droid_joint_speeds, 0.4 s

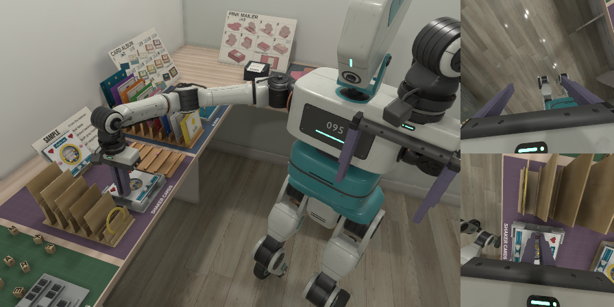R joints 77 50 -61 62 -107 103 -14, 552 -444 900, -1 0 -100, 39 -92 0, 10. L joints 156 27 -125 80 -36 104 -139, 399 187 1218, 0 0 -100, 0 -100 0, 128. Torso joints 311. Base. Camera 874 231 1603, -61 -49 -62, -65 75 4

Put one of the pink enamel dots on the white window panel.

[-0.02, 0.00, 0.00, 0.00, 0.00, -0.02, 0.00, 0.94, 0.00, 0.00, 0.00, 0.00, 0.00, 0.00, 0.00, 0.00, 0.000, 0.000, 0.000, 0.000]
